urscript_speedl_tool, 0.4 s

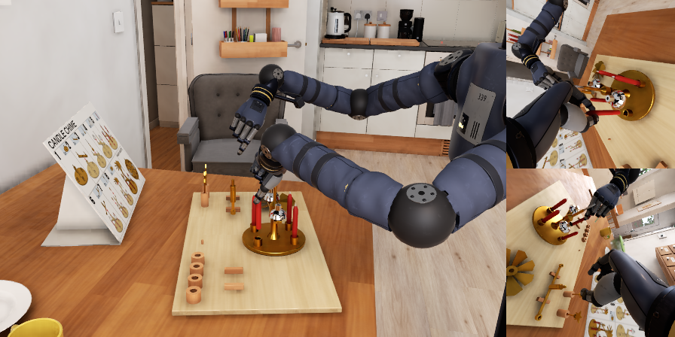R -26 406 1256, -43 90 -2, -10 -7 -99, 19, tips 15 23 124, 15 70 126, 6 43 74, -10 40 66, -21 39 60. L 19 444 1015, -42 88 22, -34 7 -94, 1, tips 15 -35 124, 16 -57 126, 7 -45 63, -10 -43 55, -22 -42 51. Base. Camera 592, 0 35 94, 100 -1 0

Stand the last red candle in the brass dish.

speedl(in_tool([0.000, 0.000, 0.000, 0.00, 0.00, 0.00]), a=5) # right
rq_move(204) # right
set_thumb([0.000, 0.000, 0.000]) # right
set_index([0.000, 0.000, 0.000]) # right
set_middle([0.000, 0.000, 0.000]) # right
set_ring([0.000, 0.000, 0.000]) # right
set_little([0.000, 0.000, 0.000]) # right
speedl(in_tool([0.003, -0.002, 0.011, -0.07, -0.02, 0.05]), a=5) # left
rq_move(255) # left
set_thumb([0.000, 0.000, 0.000]) # left
set_index([0.000, 0.000, 0.000]) # left
set_middle([0.000, 0.000, 0.000]) # left
set_ring([0.000, 0.000, 0.000]) # left
set_little([0.000, 0.000, 0.000]) # left
set_base([0.000, 0.000, 0.000])
